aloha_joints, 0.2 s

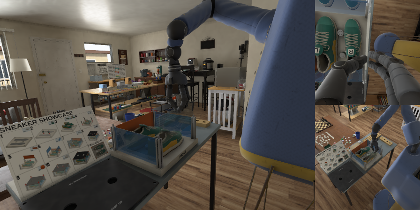R joints 122 26 -116 134 -64 17 10, 511 -75 267, -7 -3 -100, -99 -7 7, 0, tips 0 -10 176, 15 10 177, -15 10 177. Torso joints 741. Base. Camera 55 610 476, 64 -74 -23, -76 -65 -4
[2.124, 0.461, -2.025, 2.341, -1.112, 0.297, 0.171, 0.00, 0.000, -0.010, 0.176, 0.015, 0.010, 0.177, -0.015, 0.010, 0.177, 0.741, 0.000, 0.000, 0.000]

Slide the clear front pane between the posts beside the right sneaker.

[2.080, 0.456, -2.052, 2.339, -1.097, 0.235, 0.165, 0.00, 0.000, 0.011, 0.164, 0.015, -0.007, 0.169, -0.015, -0.006, 0.170, 0.740, 0.000, 0.000, 0.000]
